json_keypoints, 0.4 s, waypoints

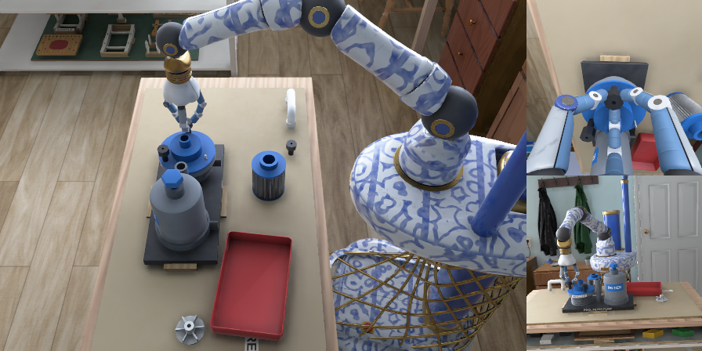R 665 -17 959, 0 0 -100, -97 26 0, 22, tips 0 -19 146, 16 9 146, -16 10 145. Base. Camera 268 817 1874, 14 -60 -78, -97 -23 0
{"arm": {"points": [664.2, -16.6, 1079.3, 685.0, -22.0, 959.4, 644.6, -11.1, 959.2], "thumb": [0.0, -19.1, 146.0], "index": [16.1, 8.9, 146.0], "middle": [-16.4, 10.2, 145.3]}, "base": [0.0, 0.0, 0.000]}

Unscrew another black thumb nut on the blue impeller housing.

{"arm": {"points": [663.5, -15.9, 1077.7, 677.3, -13.4, 957.8, 650.9, -18.1, 957.6], "thumb": [0.0, -3.5, 138.6], "index": [-1.4, -4.5, 134.9], "middle": [-0.3, -0.9, 136.3]}}
